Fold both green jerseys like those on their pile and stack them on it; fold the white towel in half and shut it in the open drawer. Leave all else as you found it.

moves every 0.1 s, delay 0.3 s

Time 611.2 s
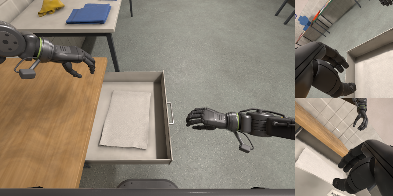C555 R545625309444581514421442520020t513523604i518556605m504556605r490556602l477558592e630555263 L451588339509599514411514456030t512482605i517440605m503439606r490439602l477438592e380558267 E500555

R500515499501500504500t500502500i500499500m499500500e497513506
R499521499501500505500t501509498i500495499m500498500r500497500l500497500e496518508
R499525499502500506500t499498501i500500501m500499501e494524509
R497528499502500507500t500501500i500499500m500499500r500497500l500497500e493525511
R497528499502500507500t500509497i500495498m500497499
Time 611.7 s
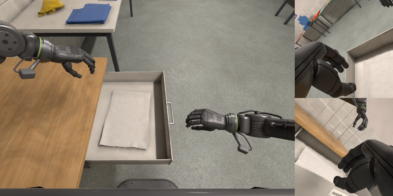C555 R545629309441579514423439519015t513527604i518554605m503555605r490554602l477556592e629559265 L451588339509599514411514456030t512482605i517440605m503439606r490439602l477438592e380558268 E500555

R496528499502500507500t500502501i500496500m500495500r500497500l500497500
R495527499502500506500
R493526499502500505500t499498502i500499501r500497500l500497500
R490525499502500505500t500502499
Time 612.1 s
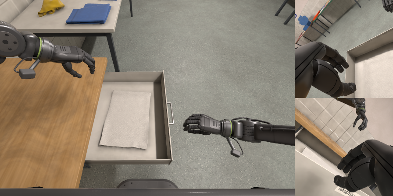C555 R543638309434574516428432517007t513532603i518550604m503553605r490551602l476553592e626568269 L451588339509599514411514456030t512482605i517440605m503439606r490439602l477438592e380558268 E500555

R486523498502500505500t501512496i500494498m500497499r500494500l500494500
R484521498501500505500t500504500i500496500m500495500r500496500
R483519498501501504500t500500501r500495500l501495500
R485515499501501503500t500499502i500497501m500496501r500497500
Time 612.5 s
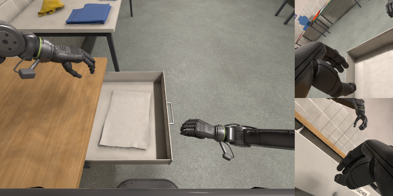C555 R541647309429568517433427516004t513532604i518548605m503549605r490548602l476550592e622576274 L451588339509599514411514456030t512482605i517440605m503439606r490439602l477438592e380558267 E500555

R489511499t500501500i500497500m500499500
R493505499500500501500t501510496i499494497m500497498
R497502499t503522490i499488494m500494496
Rt503523489i499487494m500493497
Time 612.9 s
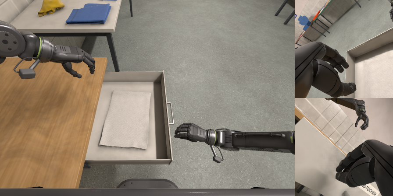C555 R535653309426565518437424515000t513535604i518545606m503545605r490543602l477545592e618582276 L451588339509599514411514456030t512482605i517440605m503439606r490439602l477438592e380558267 E500555

Rt502513495i499492497m500496499
Rt501501500i498497499m501500500
Rt500494502i497502501m501501500
hold
